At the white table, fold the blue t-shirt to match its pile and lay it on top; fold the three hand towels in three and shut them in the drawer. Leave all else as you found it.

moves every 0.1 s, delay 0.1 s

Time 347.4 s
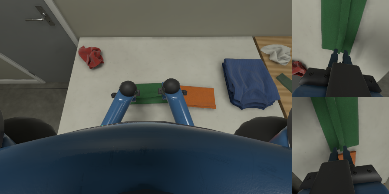C569 R531686334500597523498477597014e559647250 L484685331499597523502523403013e449647250 E500569

R499510520493500500495 L502510519493500500496
R500510521492500500500 L501510521491500500500
R500511521490500500495 L500511521490500500494
R500512517489500500500 L500512517490500499500
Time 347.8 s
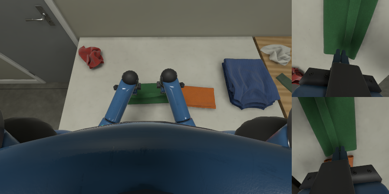C569 R531690343500599511498489599000e554646264 L485690340499599510502510401000e455646264 E500569

R500514510490500500500 L500514510490500499500
R500515503492500500500 L500515503492500500500
R500515498493500500500 L500515498493500500500
R500513497495500500500 L500513497495500500500
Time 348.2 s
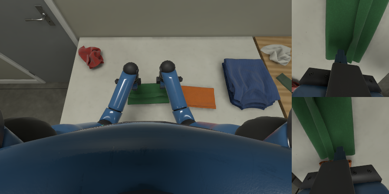C569 R531697346500600496497504600000e552645272 L485697344500600496502496400000e457645271 E500569

R500510498497500499500 L500510498497500500500
R500505499 L500505499
R500501500499500500500
hold
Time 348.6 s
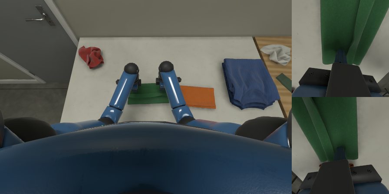C569 R531701346501600492498508600000e552644274 L485701343500600492502492400000e457644273 E500569

hold
hold
hold
R500500498 L500500498499500500500
R500501495 L500500496
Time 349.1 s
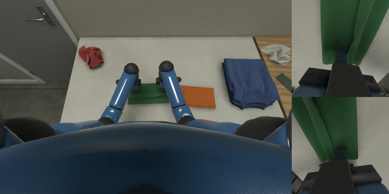C569 R531701346501600491497509600000e552644274 L485701343500600492502492400000e457644273 E500569

R500501492 L500500493
R500500490 L500500490
R500500489 L500501489
R500500489 L500500489
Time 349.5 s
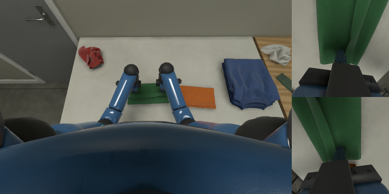C569 R531701342501600491498509600000e553645270 L485701340500600491502491400000e457645269 E500569

R500500489 L500500489
R500500489 L500500489
R500499490 L500499490
R500499489 L500499489
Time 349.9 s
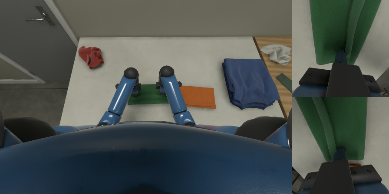C569 R531701338501600491497509600000e554646266 L485701335500600491502491400000e455646265 E500569

R500499489 L500499489
R500499490501500501500 L500499490
R500499490 L500498490
R500497490501500500500 L500497490501499500500
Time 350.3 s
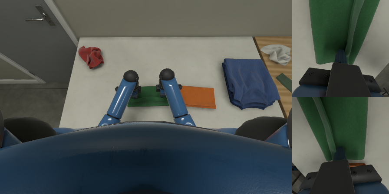C569 R531701333500600492497508600000e555647261 L485700331500600491502491400000e454646261 E500569

R500497491502500500500 L500497491502499500500
R500497493502500500500 L500498492502500500500
R500497494 L500497495
R500498496501500500500 L499498497
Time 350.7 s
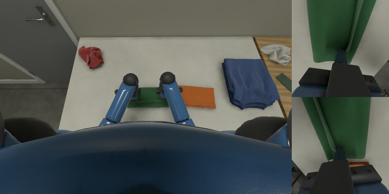C569 R531699330500600495497505600000e556647257 L485699327500600494503494400000e452647258 E500569

hold
L500500499
hold
hold
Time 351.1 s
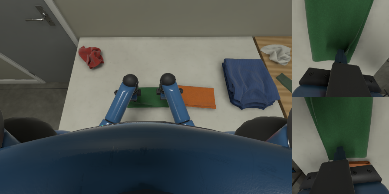C569 R531699329500600495497505600000e556647256 L485699326500600494503494400000e452647257 E500569

hold
L498500500501500500500
L495500501
L492501500
L490501500
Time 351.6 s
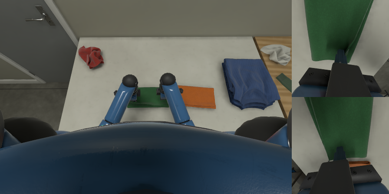C569 R531699329500600495497505600000e556647256 L483699326500600495503495400000e452647256 E500569

L490501500
L490500500501501500500
L490500498
L491500496500500500500
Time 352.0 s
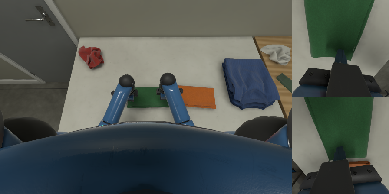C569 R531699329500600495497505600000e556647256 L479699326500600496502496400000e451647254 E500569

L492500494
L493499492
L494499491
L496500491
